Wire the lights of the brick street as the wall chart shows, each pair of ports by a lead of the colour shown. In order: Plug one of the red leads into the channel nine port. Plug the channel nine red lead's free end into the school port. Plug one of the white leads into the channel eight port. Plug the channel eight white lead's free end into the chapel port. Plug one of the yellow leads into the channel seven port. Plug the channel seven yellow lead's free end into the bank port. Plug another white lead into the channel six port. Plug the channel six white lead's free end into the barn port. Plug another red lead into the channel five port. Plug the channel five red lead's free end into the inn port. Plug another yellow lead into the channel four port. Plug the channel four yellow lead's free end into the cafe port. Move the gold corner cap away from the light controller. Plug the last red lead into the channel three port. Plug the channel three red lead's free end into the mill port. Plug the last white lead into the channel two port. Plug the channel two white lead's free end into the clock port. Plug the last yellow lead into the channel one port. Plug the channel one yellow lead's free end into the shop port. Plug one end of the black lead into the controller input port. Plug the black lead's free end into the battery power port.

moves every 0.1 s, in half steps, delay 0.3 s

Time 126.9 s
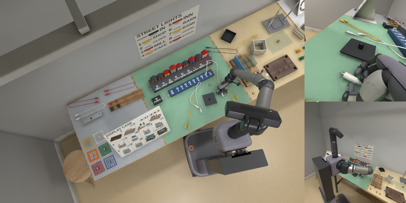C574 R595924381511581442402500482011t514523590i514556591m505536562r491533555e644842367

R500504496
Rt500504500i500495500
Rt500503500i501495500
Ri501495500
Rt500502500i501495500
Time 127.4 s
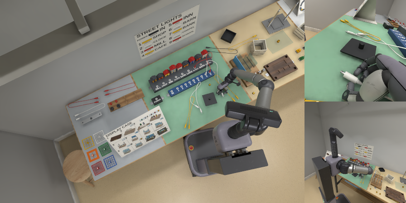C574 R595924381511581443402500481008t515525591i515554592m505536562r491533555e644842367

Rt499497500i500495500
Rt500503498i501496498
Rt501512494i502488493m500500498r500501498
Rt502520489i504483487m500500497r500500497
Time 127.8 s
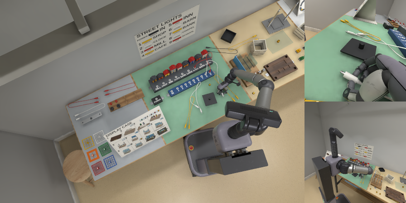C574 R595924381511581443402500481003t515527591i516549592m505536562r491533555e644842367

R500502498t503521488i504481486
R500494498m500500497r500500498e506502496
R502484498m500500497r501500498
R500464498t503520488r501500498
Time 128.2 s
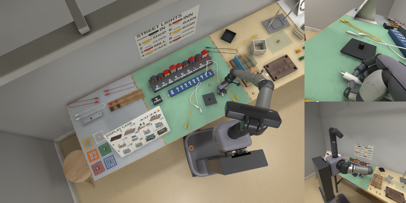C574 R595924381511581443402500481000t515528589i516546591m505536561r491534554e644842367

R498450498t502517491i503485490m500500497r500500498
R498450498t501512494i502488493r500500498
R498460498t501509496i502491495m500500497r500500498
R498474498r500501498
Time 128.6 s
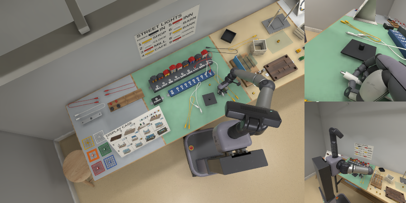C574 R595922381511581442402500481000t515529590i516546591m505536557r492534551e645841366

Rm500501498
hold
hold
Rm500501499r500501499
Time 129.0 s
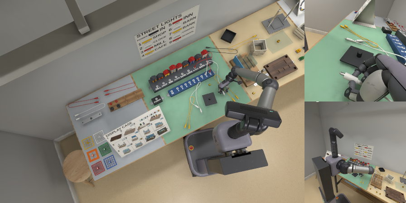C574 R595915381511581443402500481001t514528590i516546592m505536554r492534549e648836366

hold
R498494502504502500500
R496486508508502502500
R491472522518504505500
R484458537532506509500
